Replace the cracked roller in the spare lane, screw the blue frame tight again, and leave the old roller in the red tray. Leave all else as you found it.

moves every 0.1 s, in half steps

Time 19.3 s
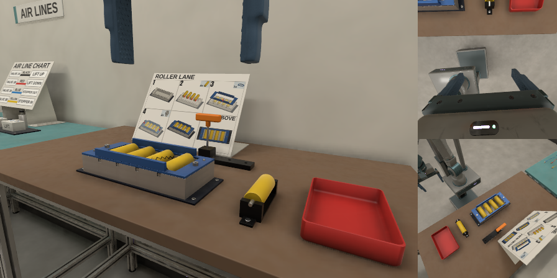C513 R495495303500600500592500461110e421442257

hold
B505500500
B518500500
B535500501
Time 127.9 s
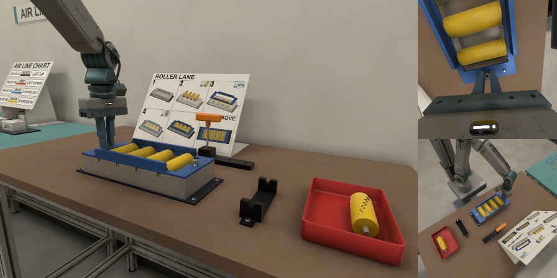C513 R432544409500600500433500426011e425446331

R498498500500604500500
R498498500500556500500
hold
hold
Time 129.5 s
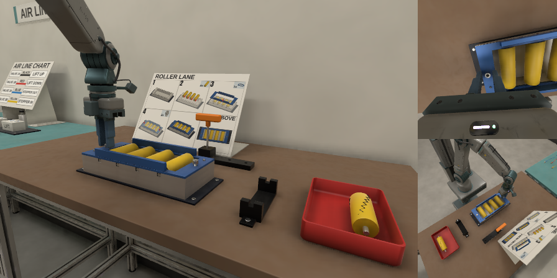C513 R432544409500600500590500457023e429446331

R502500498500370500500
R500500498500370500500
R500500500500370500500
R500500500500370500500
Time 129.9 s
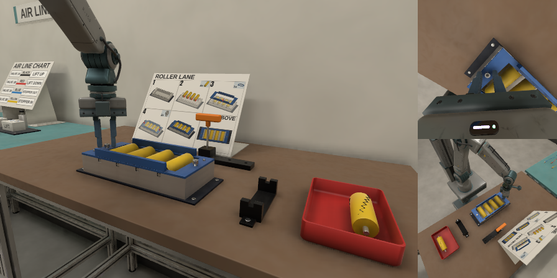C513 R432544408500600500590500543023e432446330

R500500500500370500500
R500500500500370500500
R500498500500370500500
R500498500502370500500
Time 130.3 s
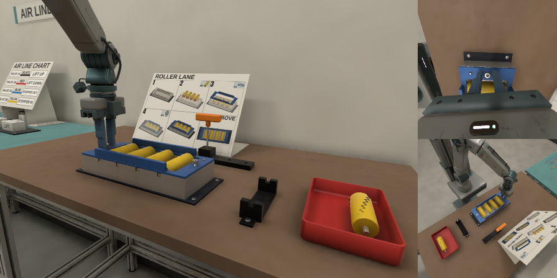C513 R432544408500600500522500597023e434446330

R500500500502370500500
R502500500500370500500
R500500500500370500500
R500500500500370502500
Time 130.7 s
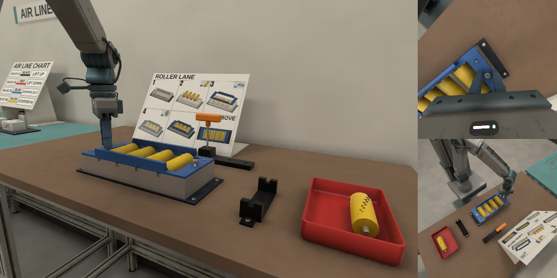C513 R432544409500600500438500578023e437446330

R500500498500378502500
R502500500500418500500
hold
hold
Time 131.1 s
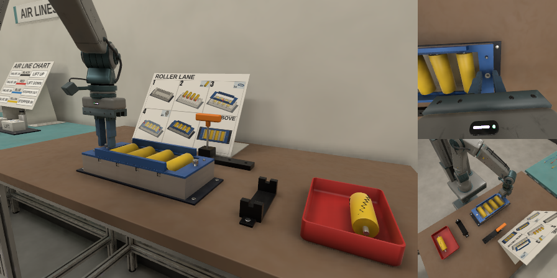C513 R432544408500600500409500541023e439446330

hold
R500500500500550500477
R500500500500600500500
R500500500500628500500
